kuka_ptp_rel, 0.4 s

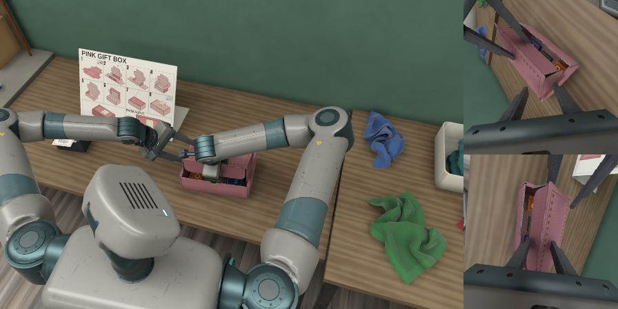R joints 95 17 -110 117 59 -78 17, 587 -13 906, 45 0 -89, 89 1 45, 53. L joints 89 48 -108 117 61 -38 -53, 624 120 906, 40 -50 -77, -57 53 -63, 66. Torso joints 706. Base. Camera -170 -242 1972, 60 15 -79, 20 -98 -3

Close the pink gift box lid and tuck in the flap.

R: PTP_REL {A1 -1.17, A2 -0.48, A3 -1.49, A4 2.02, A5 -5.24, A6 -1.70, A7 3.31}
R: GRIP(51.7)
